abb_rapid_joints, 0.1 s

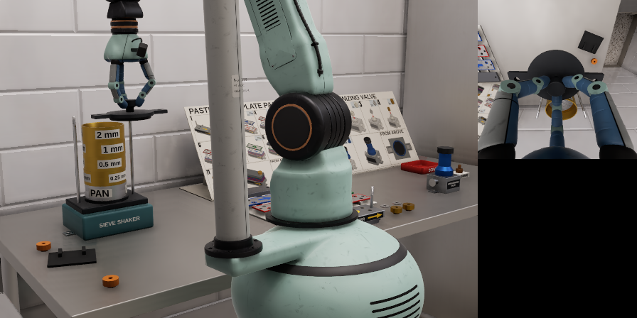R joints -17 11 96 -2 70 -39, 439 132 328, -1 -1 -100, 54 84 -1, 22, tips 0 -22 144, 16 8 145, -16 8 145. Torso joints 317. Base. Camera -766 707 460, 79 -58 -20, -59 -81 0
MoveAbsJ [-17.3,11.0,95.7,-1.6,69.9,-39.3], vmax, fine, tool0;
g_MoveTo 22.0;
Set_thumb [0.0,-21.6,144.2];
Set_index [15.5,8.3,145.2];
Set_middle [-15.8,8.2,145.2];
Set_torso [317.5];
Set_base [0.0,0.0,0.0];

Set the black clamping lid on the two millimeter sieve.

MoveAbsJ [-16.8,15.6,88.1,-1.3,72.7,-42.0], vmax, fine, tool0;
g_MoveTo 7.1;
Set_thumb [0.0,4.5,128.9];
Set_index [-19.2,-10.8,116.4];
Set_middle [20.0,-11.0,115.2];
Set_base [0.1,0.0,0.0];
